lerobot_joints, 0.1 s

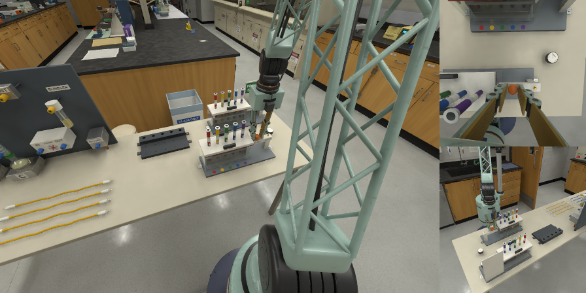R joints 33 23 128 0 29 166, 504 -307 135, 0 0 -100, -33 -95 0, 33. Torso joints 11. Base. Camera 50 170 682, 61 -35 -71, -50 -87 0
{"j1.pos": 32.9, "j2.pos": 22.8, "j3.pos": 127.7, "j4.pos": -0.1, "j5.pos": 29.3, "j6.pos": 166.1, "grip.pos": 19, "t1.pos": 10.7, "forward.pos": 0.0, "left.pos": 0.0, "turn_left.pos": 0.0}

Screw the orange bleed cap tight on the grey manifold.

{"j1.pos": 32.9, "j2.pos": 22.8, "j3.pos": 127.8, "j4.pos": 0.0, "j5.pos": 29.2, "j6.pos": 154.7, "grip.pos": 19, "t1.pos": 10.7, "forward.pos": 0.0, "left.pos": 0.1, "turn_left.pos": 0.0}
